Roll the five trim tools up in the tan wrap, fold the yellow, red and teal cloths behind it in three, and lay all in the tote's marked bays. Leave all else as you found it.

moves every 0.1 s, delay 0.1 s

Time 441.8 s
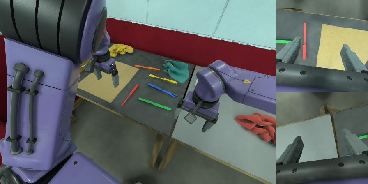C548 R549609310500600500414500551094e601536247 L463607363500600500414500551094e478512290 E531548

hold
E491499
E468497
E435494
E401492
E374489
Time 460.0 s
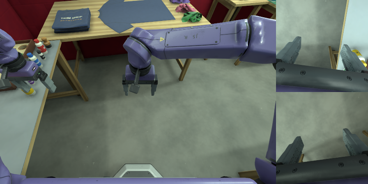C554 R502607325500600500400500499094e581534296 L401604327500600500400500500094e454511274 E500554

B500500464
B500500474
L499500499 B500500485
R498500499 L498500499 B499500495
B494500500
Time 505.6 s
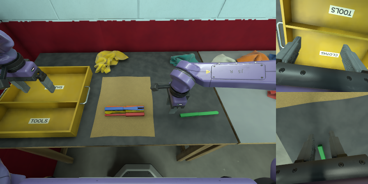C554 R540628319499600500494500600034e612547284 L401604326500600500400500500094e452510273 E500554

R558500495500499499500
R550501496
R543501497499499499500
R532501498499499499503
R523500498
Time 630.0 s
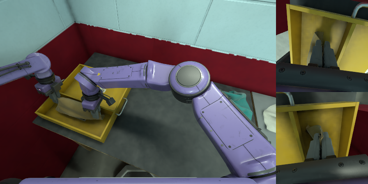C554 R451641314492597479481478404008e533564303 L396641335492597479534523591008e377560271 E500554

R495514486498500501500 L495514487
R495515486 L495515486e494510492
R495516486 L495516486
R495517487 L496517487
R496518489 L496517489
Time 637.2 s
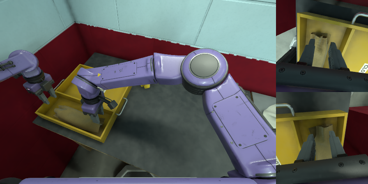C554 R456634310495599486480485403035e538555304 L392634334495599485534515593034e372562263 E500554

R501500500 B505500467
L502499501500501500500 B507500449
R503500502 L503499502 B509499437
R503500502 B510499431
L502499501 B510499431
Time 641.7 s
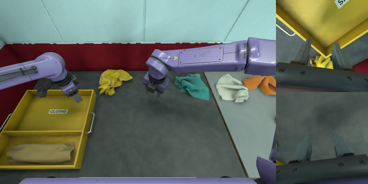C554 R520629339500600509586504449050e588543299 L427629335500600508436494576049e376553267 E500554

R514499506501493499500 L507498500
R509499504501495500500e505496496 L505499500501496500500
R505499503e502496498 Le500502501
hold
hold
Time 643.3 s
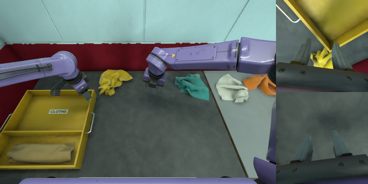C554 R517632350499599515596505474046e584545301 L436631340500600508431494572049e382550277 E500554

R468513543508476499500 L530509519497502499500
R467514544509475499500 L531509519
R467514544509474500497 L531509519497501500500e529504528
R468514543509475500500 L531509519498502500500
R469513542509476499500 L530509518498502500500
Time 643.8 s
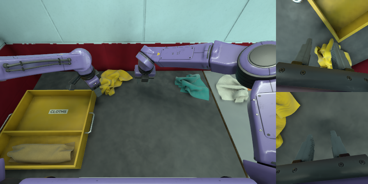C554 R505637366494597524600505506040e572553307 L447634347500600504432497574046e393549288 E500554

R470512539509478499500 L528508517498502500500
R472511536508479499500 L526507515
R476509531507482500500 L522506514498501500500
R480508526506485500496 L519506512
R485506520504489500500 L514504509
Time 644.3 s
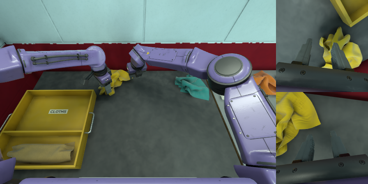C554 R495641380487594530594502533040e559564309 L457637353499600501434499575046e404551297 E500554

R489504514503492500500 L510503506
R494502508
hold
R499500502
hold
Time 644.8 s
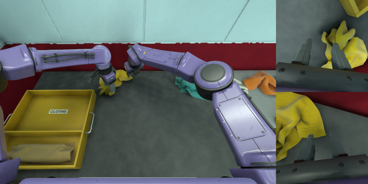C554 R489643387483593533589500545036e553569309 L462638356500600500434500575046e409552299 E500554

hold
hold
R497502500 L499501500500497500491
R493505500500499500500 L497503499500494500484
R489509501500498500500 L494507498500489500500
R485512502500498500497 L492510498500485499493e495503499
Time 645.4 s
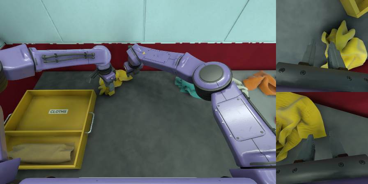C554 R489644387483593533589500546036e552570309 L461639356500600500433499574030e408552299 E500554

R485515502500498500500 L492512498500485499500e495504499
R487516501 L493513498500487500500e497505500
R492516501 L495514499500491500500
R496515501501499500500 L498515499
R499515501 L500517500
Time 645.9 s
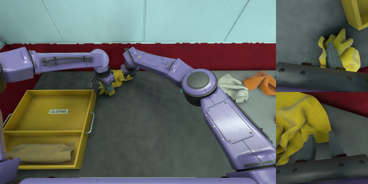C554 R484649388482593532588500548033e546575308 L459643356500600500421500561023e407553299 E500554

R500515502 L500518500
R500515501 L500519500
R500513501 L500518500
R500510500 L500515500
R500508500 L500510500
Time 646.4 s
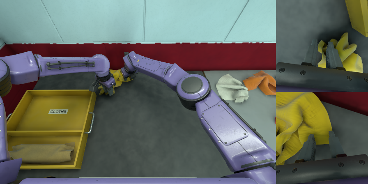C554 R483655388482593533587500549033e543580307 L459650356500600500420500559023e408556301 E500554

L500506500
hold
R500501500
hold
hold
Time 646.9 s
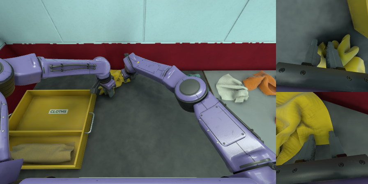C554 R483657388482593533587500548033e542581307 L459653356500600500420500560023e409558301 E500554

R500501500500500500495 L500501500500500500496
R499501500500500500490 L500501500500500500492
R498501499 L500502500
R497501499500500500494 L500503500500500500497
R497501498 L500504500
R497501498500500500494 L500504500500500500497
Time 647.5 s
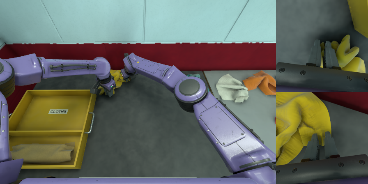C554 R483657388482593533587500548017e542581306 L459653356500600500420500559012e409558301 E500554

R497501498
R497501499500500500497 L500502500500500500497
R497501498
R497501498500500500495 L500501500500500500495
hold
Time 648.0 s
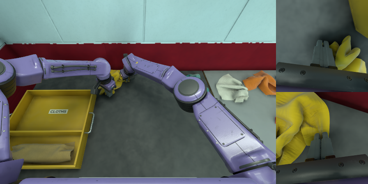C554 R482657388482593533588500548006e541581306 L459655356500600500420500560002e409558302 E500554

R498501499
hold
hold
hold
hold
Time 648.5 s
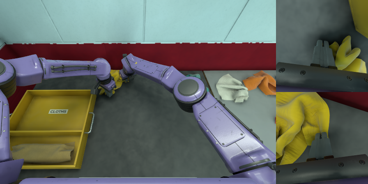C554 R481657387482593533588500548003e541581306 L459655356500600500420500560002e409559302 E500554

R503495499499501500500 L501495501500501500500
R506489498499502500500 L503488502500502500500e499497499
R511477497500504500500 L505477504500504500500e499493498
R516467496500505500500 L507467505500506500500e499489497
R521460494500507500500 L508461505500507500500e501485497
R523457492500508500500 L509458506500509500500e502484497
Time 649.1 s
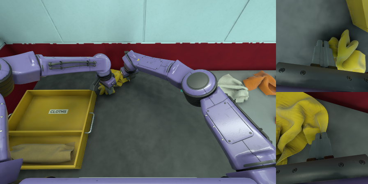C554 R484650386483593534589500545003e546576308 L460648357500600500422500563002e409557301 E500554

R525457491500508500500 L510458507500510500500e503485497
R526458490500508500500 L510459508502511501500e504485497
R528457488501509500500 L512459509504513501500e504485497
R531456485501510500500 L513459510506515501500e503485496
R533454483502510499500 L514458510509517501500
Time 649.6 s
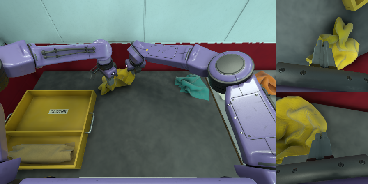C554 R494634383487592536594500535003e560560309 L464632360500600503432498573002e410551300 E500554

R535453483503510499500 L514458511510518502500
R535453482503510499500 L514457511511518502500
R535453483503510500500 L514457510512518503500
R534454484502510500500 L514457509512518503500e499486493
R533454486502509500500 L513457508511517503500
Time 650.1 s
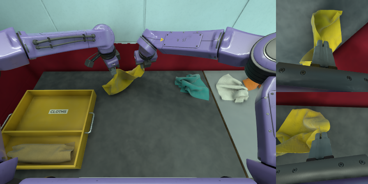C554 R507616376492591541598498522003e574545304 L469615364499599517451485586002e411544298 E500554

R531453488502509500500 L511455506511517503500
R530452490502508500500e522472477 L509454505510516504500
R529449491502508501500 L509450505511516505500
R530447491502507501500 L508448504511516506500e500484491
R529446491502507501500 L509447504512516506500e500485490
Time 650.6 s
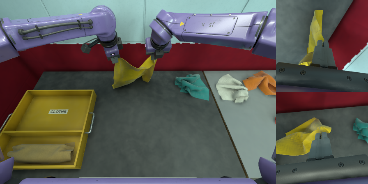C554 R519597372497589545599498511003e584534295 L473598366500595531473470592002e411538294 E500554

R528448491502507501500 L508448504512516506500e500486491
R525452492502506501500 L507452503511515506500e500487491
R522458494502505501500 L505457503510513506500e501488492
R517467496501504500500 L504466502508510505500e501491494
R512476497501503500500 L503475502506507503500
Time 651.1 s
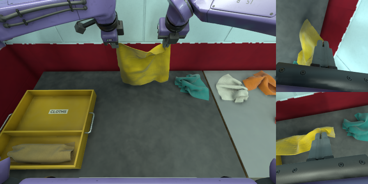C554 R529580369499588547600500503003e591527286 L476580368500590543493457590002e411533291 E500554

R507486498 L502485501503504502500
L501493501
hold
hold
hold
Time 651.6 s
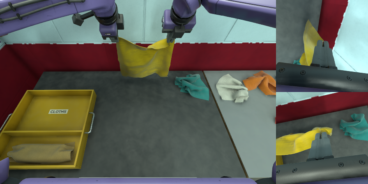C554 R532574368500588548600500501003e593525284 L477574368500588548500452588002e411531290 E500554

hold
hold
hold
hold
hold
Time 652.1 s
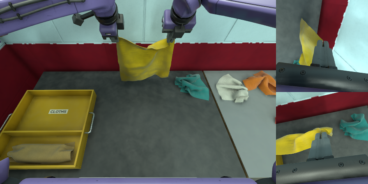C554 R532574368500588548600500501003e593525284 L477574368500588548499452588002e411531290 E500554

hold
hold
hold
hold
hold
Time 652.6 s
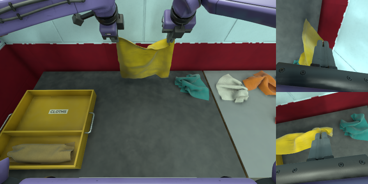C554 R532574368500588548600500501003e593525284 L477574368500588548499452588002e411531290 E500554

hold
hold
hold
hold
hold
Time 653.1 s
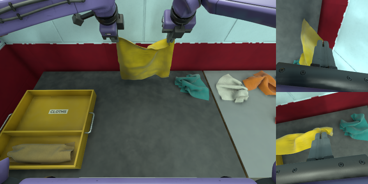C554 R532574368500588548600500501003e592525284 L477574368500588548499452588002e411531290 E500554

hold
hold
hold
hold
hold
